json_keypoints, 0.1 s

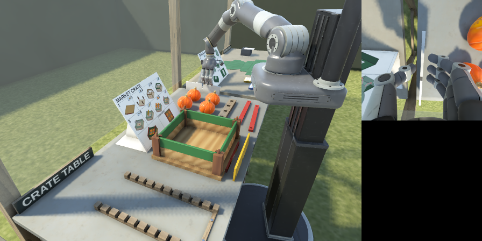R 391 -637 102, -1 -2 -100, 27 96 -3, 27, tips 0 -26 176, 30 24 178, 0 24 178, -30 25 178. Base. Camera 288 934 677, 18 -84 -51, -98 -19 -2
{"arm": {"points": [391.9, -634.3, 221.9, 384.6, -659.8, 102.6, 397.2, -614.4, 101.4], "thumb": [0.0, -26.4, 176.1], "index": [30.3, 23.8, 178.4], "middle": [0.0, 24.1, 178.1], "ring": [-30.3, 24.6, 178.1]}, "base": [0.0, 0.0, 0.000]}

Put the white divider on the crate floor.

{"arm": {"points": [392.2, -633.4, 202.7, 386.2, -654.3, 83.2, 396.2, -618.4, 82.3], "thumb": [0.0, -20.4, 176.1], "index": [30.3, 17.8, 178.4], "middle": [0.0, 19.1, 178.1], "ring": [-30.3, 19.6, 178.1]}}
